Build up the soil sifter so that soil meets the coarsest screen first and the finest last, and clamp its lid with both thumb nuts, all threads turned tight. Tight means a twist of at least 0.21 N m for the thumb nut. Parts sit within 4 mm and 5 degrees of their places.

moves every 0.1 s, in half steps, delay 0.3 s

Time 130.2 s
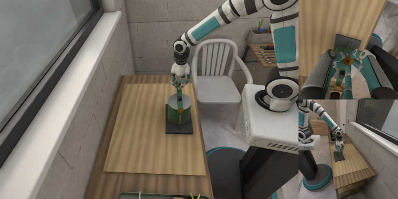C546 R537673447500600500574500433023t500480647i519493647m511515646r488516647l482494647e606547407

R501498498
R501500496
Ri482507489l519502490
hold
R502504501
R502508501
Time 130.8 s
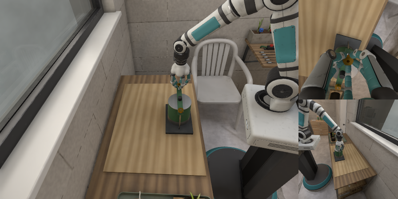C546 R536673447500600500574500433023t500480647i519493647m511515646r488516647l482494647e606547407

R502510501
R502510501
R503510499
R503510499
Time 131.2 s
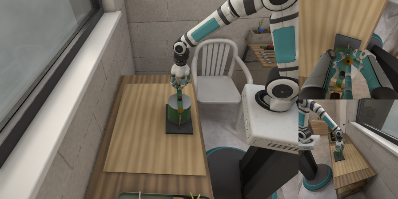C546 R536675447500600500574500433023t500480647i519494646m511515646r488516647l482494647e605548408

R502508501
R502506501
hold
hold
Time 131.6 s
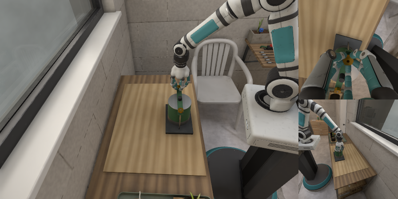C546 R536677447500600500574500433023t500480647i519494646m511515646r488516647l482494647e603548408

R502502501500544500500
R503502499500590500500
R503502499500606500500
R503502499500606500500
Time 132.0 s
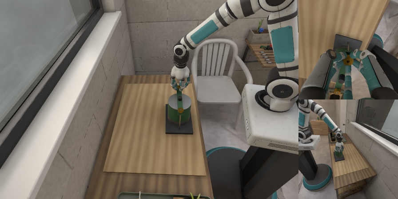C546 R536678447500600500565500424023t500481647i519494646m511515646r488516647l482494647e603548408

R503502499500606500500
R503502499500608500500
R501502498500608500500
R501502498500608500500
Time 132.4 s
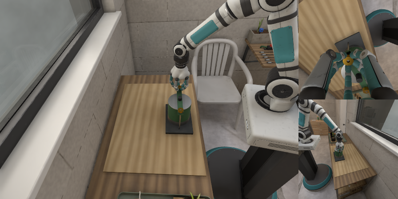C546 R536678447500600500492500400023t500480647i519494646m511515646r489516647l482494647e603548408

R503502499500608500500
R503502499499606502500
R501500498499606502500
R501500498498608499500
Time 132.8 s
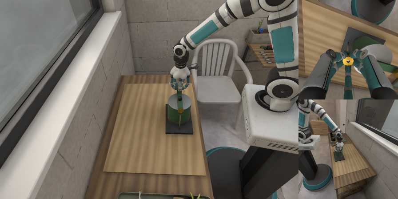C546 R536678447500600501422500437023t500480647i519493646m511515646r489516647l482494647e603548408

R501502498498608499500
R501502498500608500500
R501500498500606500500
R501500498499606502500
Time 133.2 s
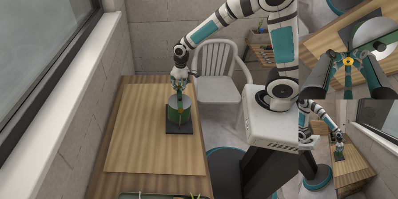C546 R536678447500600500401500511023t500480647i519493646m511515646r489516647l482494647e603549408

R501500498499608502500
R501500498500608500500
R500500500500608500500
R500500500499606502500
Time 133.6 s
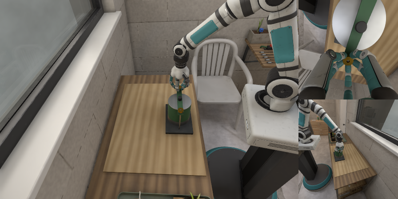C546 R536678447500600500439500579023t500480647i519494646m511515646r488516647l481494647e603548408

R500500500499606502500
R500500500499608502500
R500500500500608500500
R500500500500608500500
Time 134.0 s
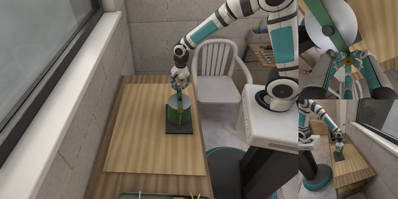C546 R536678447500600500513500599023t500480647i519494646m511515646r488516647l481494647e603549409

R500500500499608502500
R500500500499606502500
R501500498500606500500
R501500498500608500500
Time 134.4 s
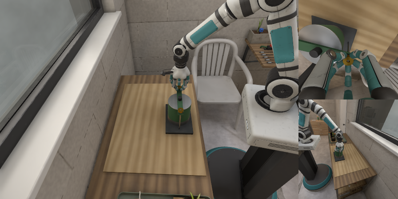C546 R536678447500600500581500559023t500481647i519494646m511515646r488516647l482494647e603549409

R500500500502608501500
R502500501502580501500
R502500501500536500500
hold
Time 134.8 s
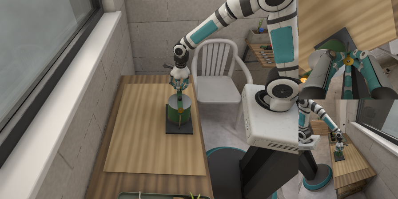C546 R536678447500600500599500484023t500481647i519494646m511515646r489516647l482494647e603549408

hold
R502500501500502500500t500510495i487504493m491490493r509490493l514502493
R502500501500504500500t500503498i496501498m497497498r503497498l504501498
R502500501500506500500t500499500i501500500m500501500r500501500l499500500
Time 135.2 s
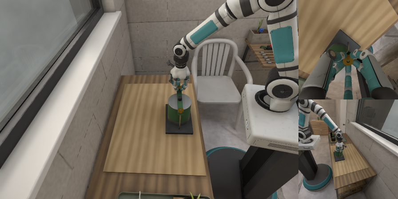C546 R536678447500600500595500468023t500481647i519494646m511515646r489516647l482494647e603549409

hold
R502500501500488500500t500499500m500501500r499500500l500499500
R502500501499466502500t500499500i501500500r499500500l500499500
R503500499499436502500t500497500i503499500m502502500r498502500l497498500
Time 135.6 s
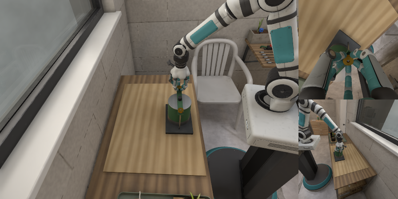C546 R536678447500600500594500465026t500479647i521493647m512517647r488517647l480495647e603549409

R502500501502410501500t500493499i507498499m505506499r496507499l492497499
R502498501502398501500i505498500r497506499l494498499
R503498499500396500500t500496500m503504500r498504500l496499500
R503498499500396500500r499501500
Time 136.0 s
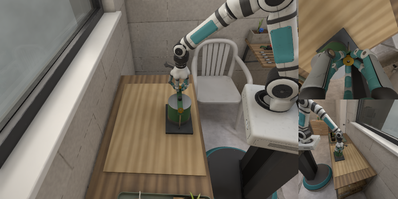C546 R536678447500600500600500510033t500475647i524492646m514519647r485519647l477493647e603549409

R502498501500396500500
R504498501500396500500
R504498501500398500500t500501500m500499500
R502498501500398500500
